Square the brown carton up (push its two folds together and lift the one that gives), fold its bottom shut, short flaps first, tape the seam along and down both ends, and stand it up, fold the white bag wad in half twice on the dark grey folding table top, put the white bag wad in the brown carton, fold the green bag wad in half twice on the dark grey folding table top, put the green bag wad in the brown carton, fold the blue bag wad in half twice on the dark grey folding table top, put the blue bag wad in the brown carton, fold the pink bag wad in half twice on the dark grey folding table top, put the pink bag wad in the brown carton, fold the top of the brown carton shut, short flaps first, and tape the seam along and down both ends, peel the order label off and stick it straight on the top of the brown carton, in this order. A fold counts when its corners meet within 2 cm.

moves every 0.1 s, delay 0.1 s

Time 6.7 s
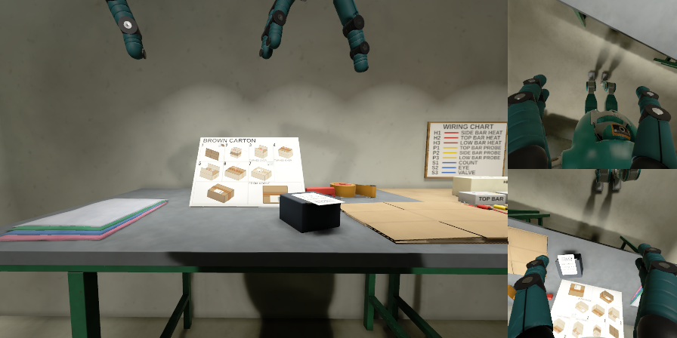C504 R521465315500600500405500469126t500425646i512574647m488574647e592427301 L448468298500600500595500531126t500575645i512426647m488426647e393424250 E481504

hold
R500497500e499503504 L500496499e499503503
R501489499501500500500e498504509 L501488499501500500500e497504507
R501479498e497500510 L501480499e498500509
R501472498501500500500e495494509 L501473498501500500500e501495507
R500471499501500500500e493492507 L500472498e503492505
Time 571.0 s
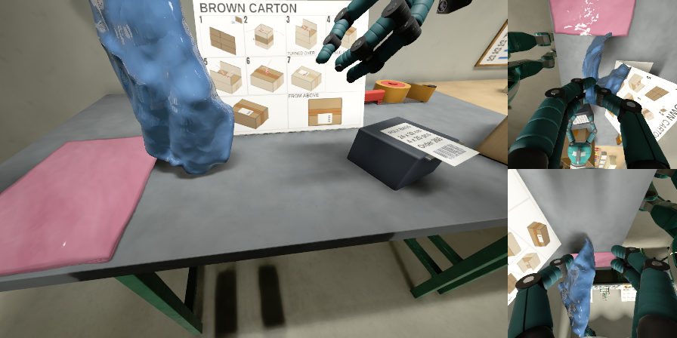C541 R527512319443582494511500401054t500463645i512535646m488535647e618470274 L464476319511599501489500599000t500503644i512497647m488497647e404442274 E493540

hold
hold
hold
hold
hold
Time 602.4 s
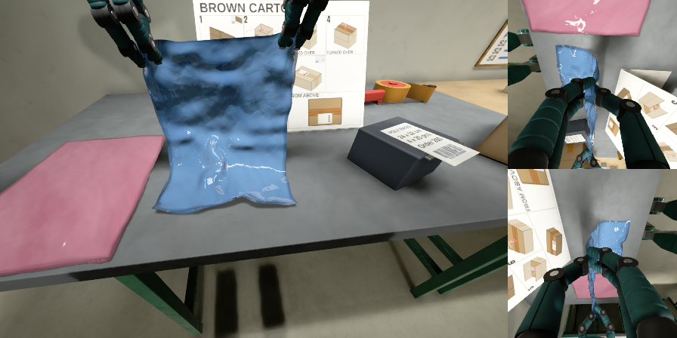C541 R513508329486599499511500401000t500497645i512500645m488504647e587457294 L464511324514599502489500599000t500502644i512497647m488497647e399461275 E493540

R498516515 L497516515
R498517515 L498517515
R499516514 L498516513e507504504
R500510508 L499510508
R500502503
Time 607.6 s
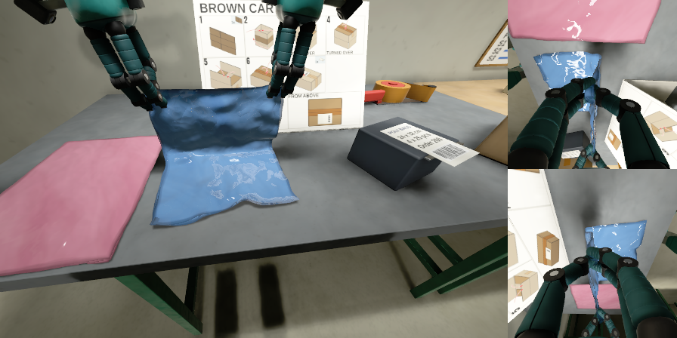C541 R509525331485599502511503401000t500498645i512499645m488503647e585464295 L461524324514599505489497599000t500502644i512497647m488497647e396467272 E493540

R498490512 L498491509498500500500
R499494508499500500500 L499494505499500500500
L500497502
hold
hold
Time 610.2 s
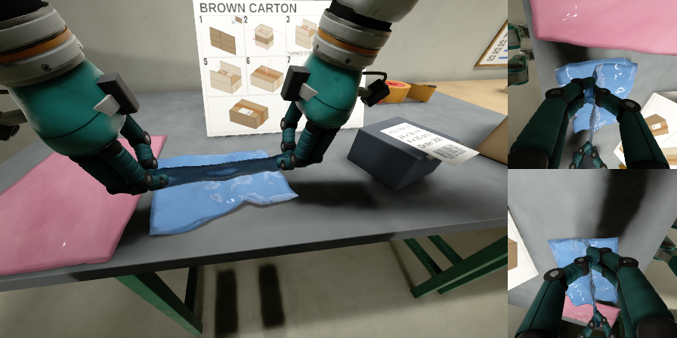C541 R513546307481596518520522405000t500498644i512499645m488503646e598474289 L465545296509597524479478595000t500501644i512496648m488497647e388477265 E493540

R501510497 L500510498502500501500
R501510497501500500500 L500510498
R501509498502500500500 L500509498502500500500
R501509498 L500508498
L500505498
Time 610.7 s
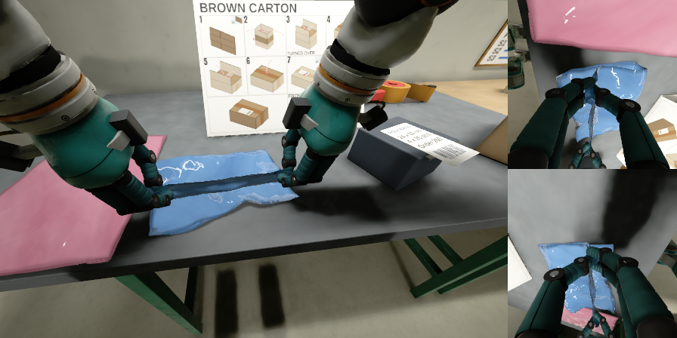C541 R513552305481596521520525405000t500498644i512499645m488503646e598478288 L465550295508596527480475595000t500501644i512497648m488497647e388481265 E493540

hold
R500500500
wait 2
R501502499 L501501498
R501503499 L502502496
R501503498 L502503495
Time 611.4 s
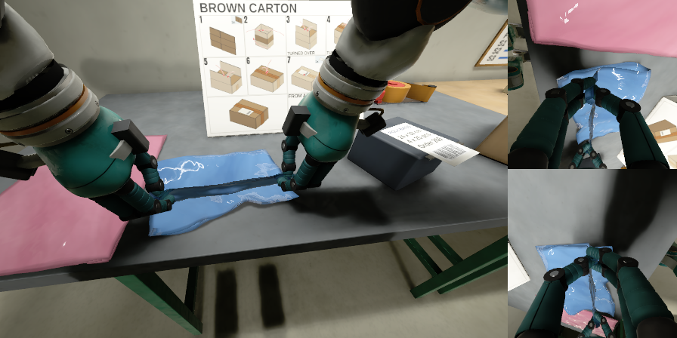C541 R513553305481596522520526406000t500498644i512499645m488503646e598479288 L465552294508596528480474594000t500501644i512497648m488497647e388482264 E493540

R500502498t500522485 L501503495t500479486i500521488m500521488
Rt500514491i500492494m500488493 L501502496t500487492i500513492m500513492
R500501499t500496498i500507499m500504498 Lt500505499i500497497m500497497
Rt500483501i500518501m500514500 Lt500517501i500486499m500486499
Rt500481502m500516501 Lt500520503i500485500m500484500
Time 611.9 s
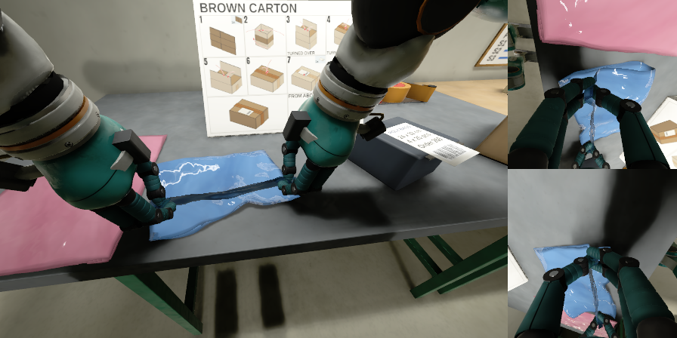C541 R514554304481596522520526405000t500498643i512501644m488504646e598480288 L466553292508596528480474594000t500501643i512495647m488496647e389483264 E493540

Rt500482502i500518502m500514501 Lt500518502i500487500m500487500
Rt500493501i500508501m500506500 Lt500507501i500494500m500494500
Rt500499500i500503501m500501500 Lt500501500i500499500
Rt500502500i500499500
hold
Lt500499500
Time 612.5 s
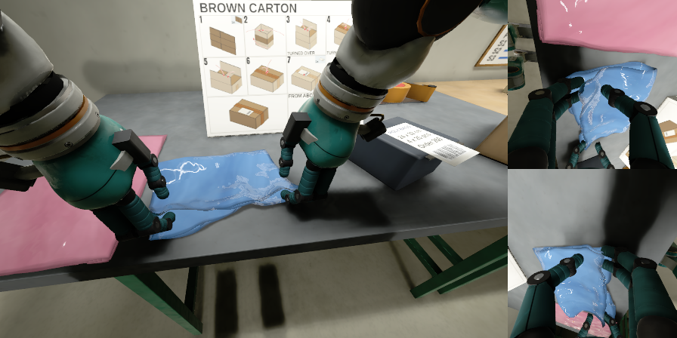C541 R514554304481596522520526406023t500479645i512520647m488519647e598480288 L466553292508596528480474594023t500521645i512481647m488480646e389483264 E493540

L500500499
hold
R500500499
R501499498t500496500i500503500m500504500 L500500499t500504500i500496500m500497500
R502497494 L502497495
R503494491i500503500m500503500 L503493490
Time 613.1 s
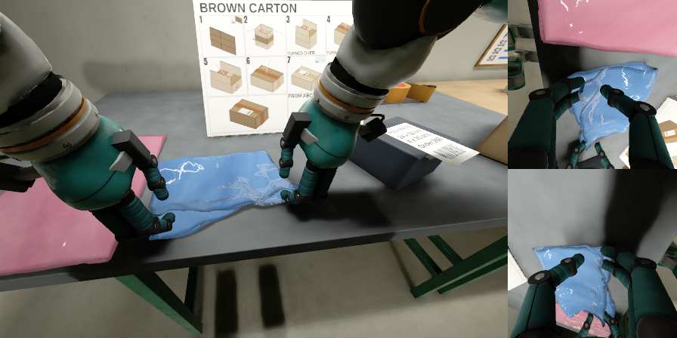C541 R514554303481596522521526406024t500479645i512520646m488520647e598480288 L466553292508596528480474594023t500521645i512480647m488480646e389484264 E493540

R504491489 L504491489
R503490490t500497500i500504500m500503500 L503490490t500503500i500496500m500496500
R502488493 L502487493t500503500
R501485496m500503500 L501485496
R500483498 L501484498
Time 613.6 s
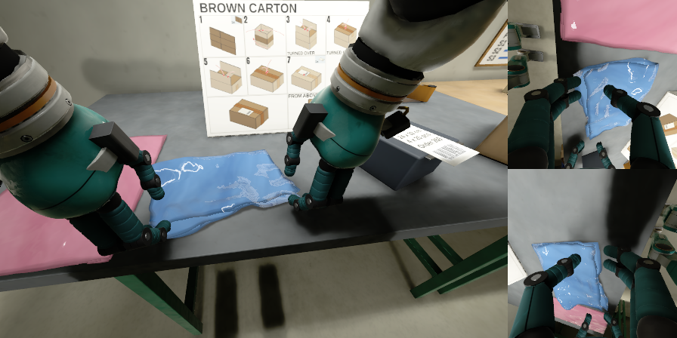C541 R515549299481596522520526406033t500474645i512525647m488525647e600478287 L467548287508596528480474594033t500526645i512475647m488475646e389482265 E493540

R500483499 L501483499
R500483499 L501482500
R500484499 L500484500
R500490499 L500490500
hold
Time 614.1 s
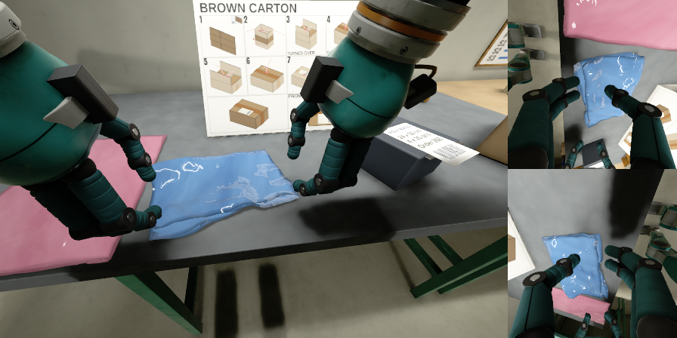C541 R515540298481596522520526406036t500473645i512526647m488526647e601472287 L468539286508596528480474594036t500527645i512474647m488474646e389476266 E493540

hold
R500500501
hold
hold
B500498505
B500493519
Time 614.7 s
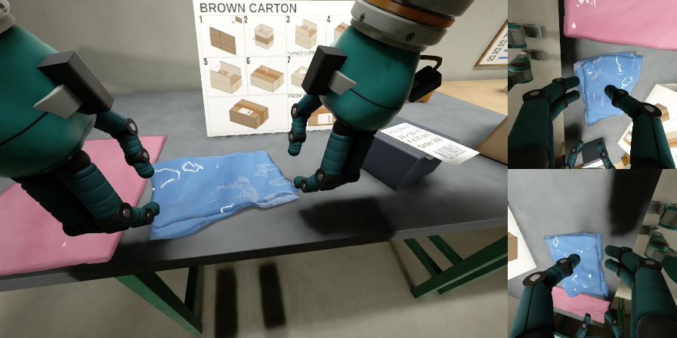C541 R515539298481596522520526406036t500473645i512526647m488526647e601471287 L468538286508596528480474594036t500527645i512474647m488474646e389476266 E493540

R501500500 B499487537
B499483548
B499483547
B500487536
L499500500 B500494518
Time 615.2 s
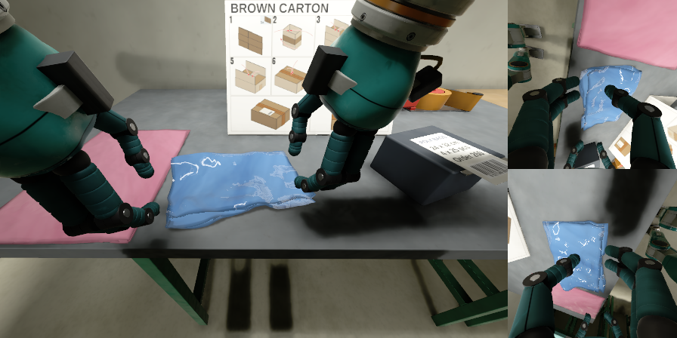C541 R515539298481596522520526406036t500473645i512526647m488526647e601471286 L468538286508596528480474594036t500527645i512474647m488474646e388476268 E493540

hold
hold
hold
hold
hold
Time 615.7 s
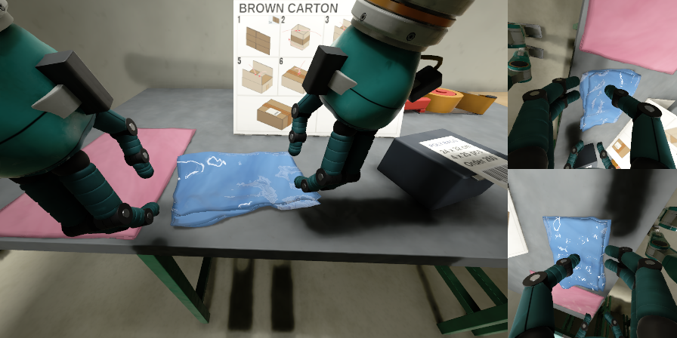C541 R515539298481596522520526406036t500473645i512526647m488526647e601471288 L468538286508596528480474594036t500527645i512474647m488474646e389476266 E493540

hold
hold
R501499500495506496500t500492500i500508500m500507500 L497499511493482499500t500508500i500492500m500492500
R503498501489513493500t500490500i500510500m500510500 L494497522487465498500t500510500i500490500m500490500
R503498502487515492500 L492496527485459498500
R502498502487515492500 L492497525485458498500
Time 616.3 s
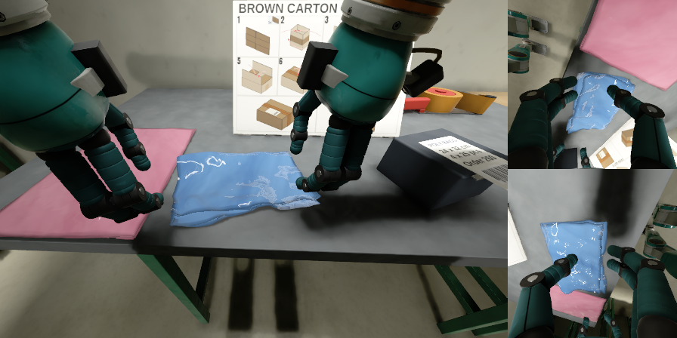C541 R516539298488598516513517402047t500467645i512531647m488531647e598471289 L466537290503598520456484588047t500533645i512468647m488468646e391476268 E493540

R502498501489515493500t500498500 L494497524488458498500
R502499501492515495500 L495497523491458498500
R501499501496514497500 L496498521496459498500
R501499500499514499500 L497498520499459499500
R500499500500514500500 L498498518500459500500e506499504
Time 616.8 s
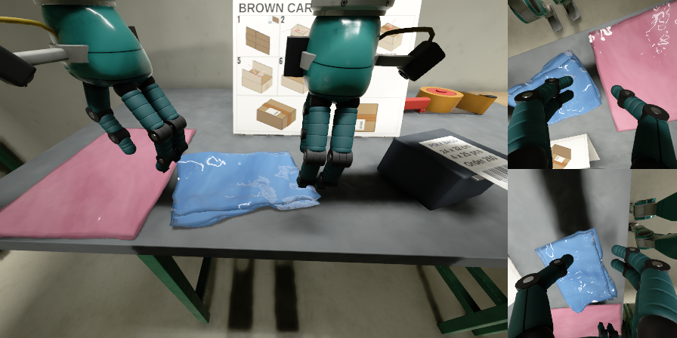C541 R518538298500600500486500401055t500463645i512536646m488536647e592470292 L463536303500600500405500532055t500537645i512464647m488464646e396477271 E493540

R500500500500514500500 L499499517501459501500
R499500500500514500500 L501499517501459501500
R498500500500514500500 L502500516500459500500
R497499501501514500500 L503499515501459500500
R496500500500514500500 L504500514501459500500
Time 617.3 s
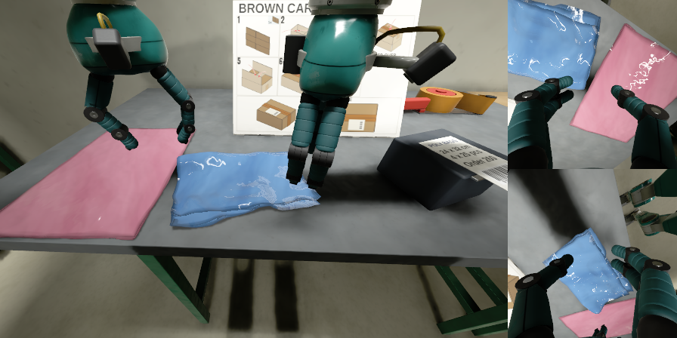C541 R517538298500600500462500407055t500463645i512536646m488536647e592471292 L463535312500600500407500464055t500537645i512464647m488464646e400478274 E493540

R495500500500514500500 L506500513501459500500
R494500500500515500500 L507501512500459500500e511501506
R494500501500515500500 L509501510500459500500
R493501501500514500500 L510501509501458500500
R492501500500514500500 L511501509501458500500
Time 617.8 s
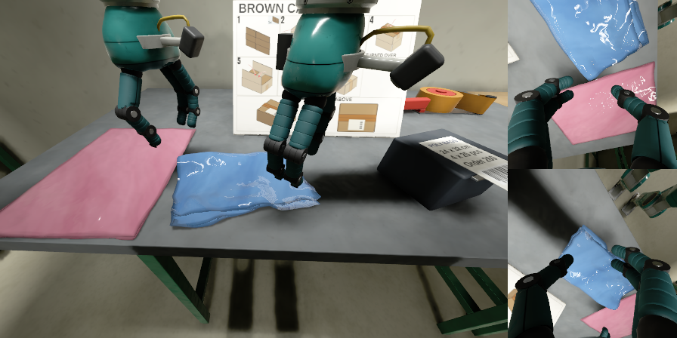C541 R515538298500600500437500423055t500463645i512536646m488536647e589472293 L467535319500600499466500406055t500537645i512464647m488464646e406480277 E493540

R492501500500514500500 L512502508501459500500
R491501501500514500500 L514502507500459501500
R490501501501514500500 L515502505500459500500
R489501500501514500500 L516502505501459500500e515503505
R488502500500514501500 L517504503501458500500e515503505
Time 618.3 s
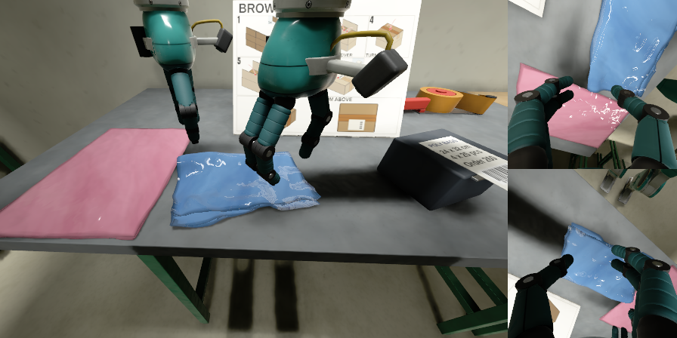C541 R510539299500600500418500442055t500463645i512536646m488536647e585474295 L474536323500600500542500409055t500537645i512464647m488464646e414483280 E493540

R487502501500514501500 L519503503501458500500
R486502500500514500500 L520504502500459500500
R486501501500514500500 L521504500500459500500
R485502501500514500500 L522504499501459501500
R485503500500514500500 L523504499501459501500
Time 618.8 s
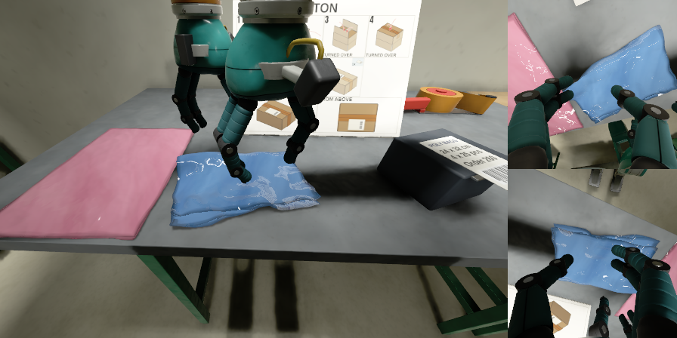C541 R503540299500600500406500466055t500463645i512536646m488536647e578476296 L484538324500600499594500465055t500537645i512464647m488464646e424486282 E493540

R486502500500513500500e485500503 L522504499501461500500
R491501501500508500500 L513503499500475500500
L504501500
R500500500
hold
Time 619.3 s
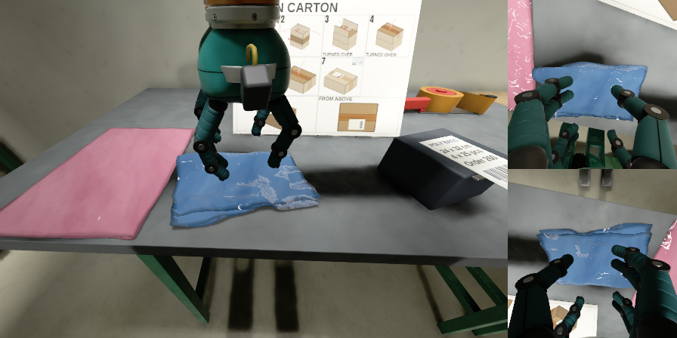C541 R497540299500600500401500483055t500463645i512536646m488536647e572476297 L493539324500600499599501517055t500537645i512464647m488464646e432489282 E493540

R500503500 L500503500
R500515500 L500515500e499504498
R500527500 L500527500e501510497
R500531500 L500531500e502513495
R500528500 L500528499
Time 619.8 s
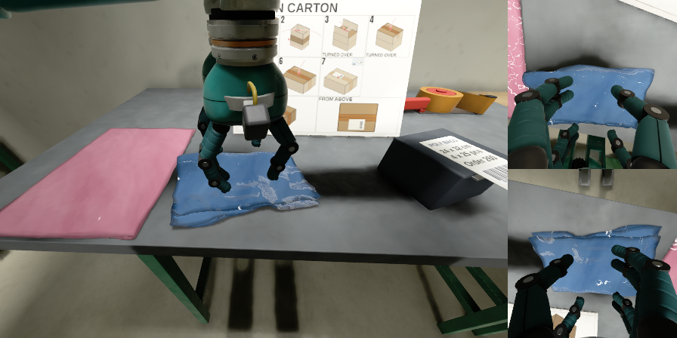C541 R497548299500600499401500483055t500463645i512536646m488536647e572480297 L493547324500600499599501517055t500537645i512464647m488464646e432491282 E493540

R500519500501500500500 L500518500
R500511499 L500512500
R500507500 L500507500
R500507500 L500507499
hold
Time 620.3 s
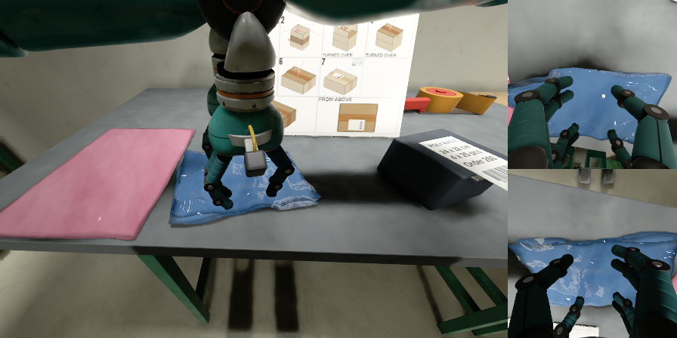C541 R497556299500600500401501483055t500463645i512536646m488536647e571485296 L493555324500600500599500517055t500536645i512464647m488464646e433496280 E493540

R500503500 L500504500t500501500m500500501
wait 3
Ri500502501m500502501
R501503500499500500500t500504500i500497501m500497501 L500503500t500497500i500504500m500504500
Rt500505500i500496500m500496500 Lt500496500i500505500m500505500
Ri500495500m500495500 L500503500500500500500m500505500
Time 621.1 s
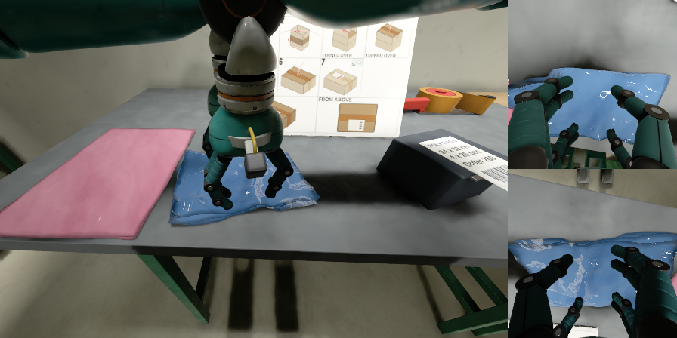C541 R497557299499600500401499483054t500463645i512534646m488535646e572486296 L493555324500600500599500517055t500536645i512464646m488464647e433496280 E493540

Rt500505500i500495500m500495500 Lt500496500i500505500m500505500
Rt500505500i500495500m500496500 Lt500496500i500505500m500505500
R501504501t500505500i500496500m500496500 L500504500t500496500i500505500m500505500
Rt500505500i500496500m500496500 Lt500496500i500505500m500505500
R501503500t500505500i500496500m500496500 Lt500496500i500505500m500505500
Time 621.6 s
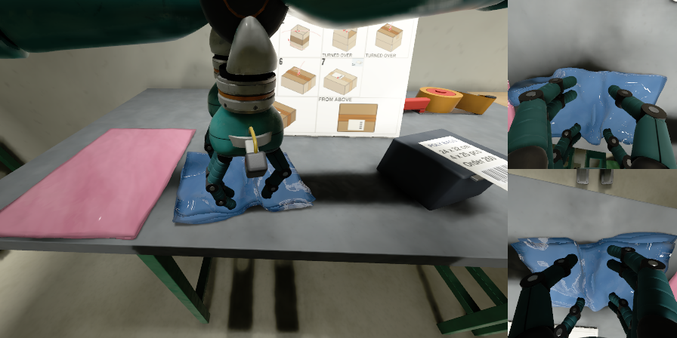C541 R497557299499600500401499483041t500470645i512529646m488529646e572486296 L493555324500600500599500517044t500532645i512470646m488470647e433496280 E493540

Rt500505500i500496501m500496501 Lt500496500i500505500m500505500
R501504500t500505500i500496501m500496501 Lt500496500i500505500m500505500
Rt500505500i500496500m500496500 Lt500496500i500504500m500505500
Rt500505500i500495500m500496500 Lt500496500i500504500m500505500
R502503500t500505500i500495500m500496500 Li500504500m500504500
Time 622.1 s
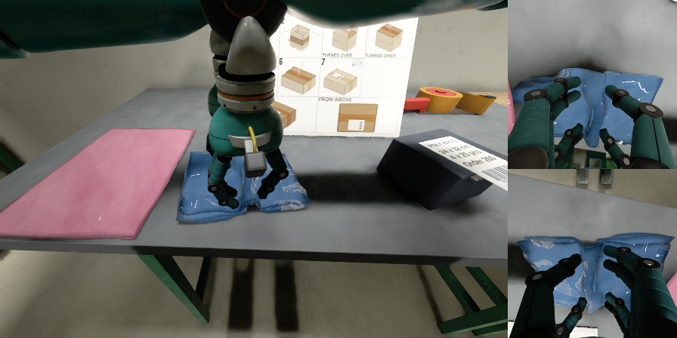C541 R496557299499600500401499483029t500477645i512523646m488523646e572486296 L493555324500600500599500517034t500527645i512476646m488476646e433496280 E493540

Rt500504500 Lt500496500i500504500m500504500
R501504500t500504500i500496500m500496500 Li500504500m500504500
Rt500504500i500496500 Li500504500m500504500
Rt500504501m500497501 L499505500t500496500i500504500m500504500
Rt500504501i500496501m500497501 Li500504500m500504500
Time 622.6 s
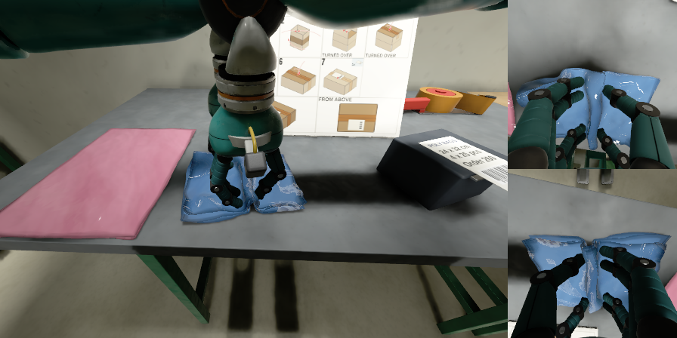C541 R497557299499600500401499483018t500483645i512518646m488518646e572486296 L493555324500600500599500517025t500523645i512481646m488481646e433496280 E493540

Rt500505500m500496500 Li500504500m500504500
Rt500506499i500496500m500496500 Lt500496500i500504500m500504500
Rt500506499i500495500m500495500 L499504499i500504500m500504500
R501504500t500501500i500495500 Li500504500m500504500
Ri500495500m500495500 L499505500t500496500i500504500m500504500
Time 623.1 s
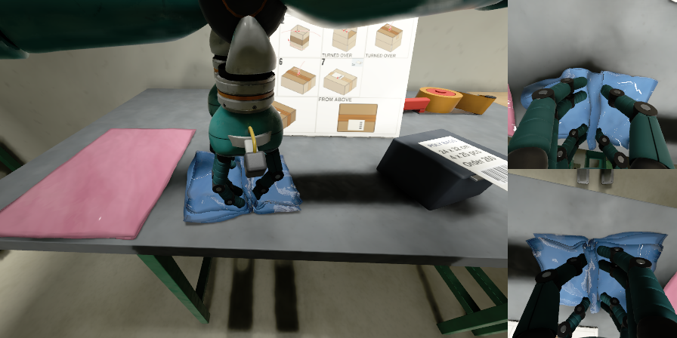C541 R496557299499600500401499483009t500488646i512514647m488515646e571486296 L493555324500600500599500517018t500520645i512485646m488485646e433496280 E493540

R502504500i500495500m500495500 Li500504500m500504500
Ri500494500m500495500 Lt500501500i500504500m500504500
Rm500495500 L499504500i500504500m500504500
Ri500494500m500494500 Li500504500m500504500
Ri500499499 Li500504500m500504500
